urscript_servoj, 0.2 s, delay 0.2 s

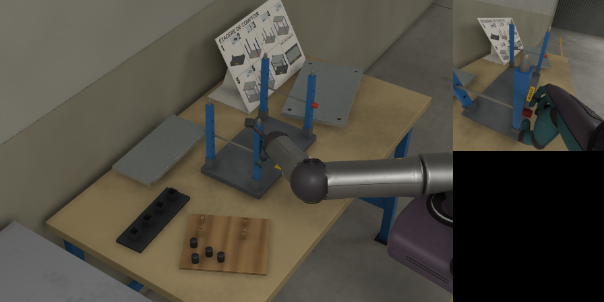R joints -45 91 -65 82 62 23 74, 687 -36 156, 45 7 -89, 15 -99 0, 16, tips 17 25 106, 17 69 107, 6 43 72, -9 40 63, -21 38 57. Torso joints 832. Base. Camera -383 1266 1564, 53 -56 -63, -73 -68 0
servoj([-0.7884, 1.5894, -1.1379, 1.4315, 1.0907, 0.4079, 1.2841])
rq_move(212)
set_thumb([0.017, 0.025, 0.106])
set_index([0.017, 0.069, 0.107])
set_middle([0.006, 0.043, 0.072])
set_ring([-0.009, 0.040, 0.063])
set_little([-0.021, 0.038, 0.057])
set_torso([0.832])
set_base([0.000, 0.000, 0.0000])

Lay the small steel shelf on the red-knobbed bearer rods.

servoj([-0.8367, 1.4453, -1.1364, 1.5840, 1.0845, 0.3887, 1.1710])
rq_move(213)
set_thumb([0.017, 0.026, 0.106])
set_middle([0.006, 0.043, 0.074])
set_ring([-0.009, 0.041, 0.066])
set_little([-0.021, 0.039, 0.059])
